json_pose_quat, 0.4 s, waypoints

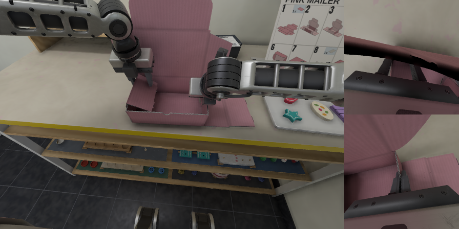R 487 -68 46, 63 2 -78, 3 -100 0, 2. L 499 143 75, 27 -6 -96, -1 -100 5, 47. Base. Head 5 50. Camera 113 6 371, 64 6 -76, 9 -100 0
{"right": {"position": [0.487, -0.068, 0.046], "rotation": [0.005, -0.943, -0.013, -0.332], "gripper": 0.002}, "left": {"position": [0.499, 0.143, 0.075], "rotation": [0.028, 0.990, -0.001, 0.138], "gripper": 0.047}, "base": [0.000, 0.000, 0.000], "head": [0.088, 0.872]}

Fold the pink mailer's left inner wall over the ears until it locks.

{"right": {"position": [0.487, -0.067, 0.043], "rotation": [0.006, -0.944, -0.014, -0.330], "gripper": 0.000}, "left": {"position": [0.500, 0.149, 0.051], "rotation": [0.001, 0.991, 0.000, 0.130], "gripper": 0.035}, "head": [0.090, 0.870]}
